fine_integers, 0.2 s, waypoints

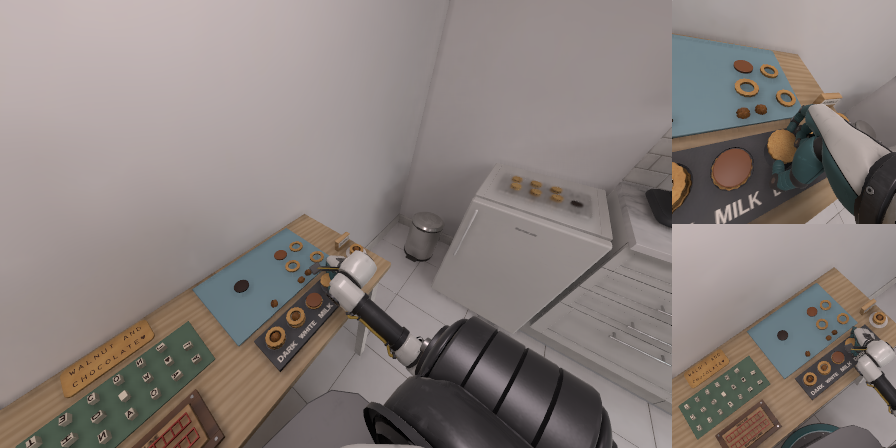R 415 -328 36, 13 21 -97, 87 -50 1, 33, tips 16 14 109, 15 79 110, 7 45 66, -10 42 58, -22 41 53. Base. Camera 60 -60 661, 58 -49 -65, -64 -77 0
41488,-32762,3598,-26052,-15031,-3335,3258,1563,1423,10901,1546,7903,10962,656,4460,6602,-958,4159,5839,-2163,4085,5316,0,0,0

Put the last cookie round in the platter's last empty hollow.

41005,-33044,1984,-26049,-15015,-3303,1730,1584,1803,10807,1630,7502,10833,657,4469,6603,-962,4168,5814,-2116,4008,5374,-2,48,-1
